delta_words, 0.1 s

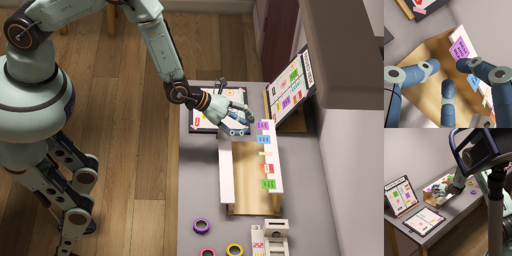R 211 1350 1386, 84 54 0, 27 -42 -87, 24, tips 0 -20 147, 18 10 147, -17 10 147. Base. Camera 1467, 3 70 71, 100 -4 0

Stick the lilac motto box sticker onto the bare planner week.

R right 14 down 5 cw 1 tipright 2 close 7t500506500i495497500m504498500 B500500500
